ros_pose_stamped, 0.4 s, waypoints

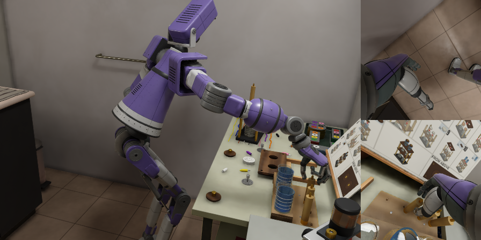R 344 -706 883, 0 0 -100, 68 -73 1, 36, tips 15 20 124, 24 71 125, 6 72 125, -10 40 66. L 17 366 485, -53 -61 -59, -30 -52 80, 96, tips 15 12 123, 21 -106 124, 4 -106 125, -13 -107 122. Base. Camera -553 -1482 1512, 38 85 -37, 92 -39 5
right_pose: {position: {x: 0.3442, y: -0.7057, z: 0.8830}, orientation: {x: 0.931, y: 0.366, z: 0.001, w: 0.002}}
right_gripper: {position: 0.0363}
right_thumb: {thumb_x: 0.0150, thumb_y: 0.0203, thumb_z: 0.1242}
right_index: {index_x: 0.0237, index_y: 0.0711, index_z: 0.1254}
right_middle: {middle_x: 0.0059, middle_y: 0.0721, middle_z: 0.1250}
right_ring: {ring_x: -0.0098, ring_y: 0.0402, ring_z: 0.0656}
left_pose: {position: {x: 0.0171, y: 0.3655, z: 0.4850}, orientation: {x: 0.852, y: -0.266, z: -0.183, w: 0.412}}
left_gripper: {position: 0.0960}
left_thumb: {thumb_x: 0.0150, thumb_y: 0.0120, thumb_z: 0.1231}
left_index: {index_x: 0.0211, index_y: -0.1057, index_z: 0.1242}
left_middle: {middle_x: 0.0040, middle_y: -0.1062, middle_z: 0.1253}
left_ring: {ring_x: -0.0125, ring_y: -0.1069, ring_z: 0.1215}
base: {forward: 0.0000, left: 0.0000, turn_left: 0.000}

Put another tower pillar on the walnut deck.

right_pose: {position: {x: 0.3440, y: -0.7057, z: 0.8741}, orientation: {x: 0.931, y: 0.366, z: 0.001, w: 0.003}}
right_gripper: {position: 0.0233}
right_thumb: {thumb_x: 0.0151, thumb_y: 0.0268, thumb_z: 0.1242}
right_index: {index_x: 0.0237, index_y: 0.0628, index_z: 0.1254}
right_middle: {middle_x: 0.0059, middle_y: 0.0654, middle_z: 0.1250}
right_ring: {ring_x: -0.0098, ring_y: 0.0407, ring_z: 0.0652}
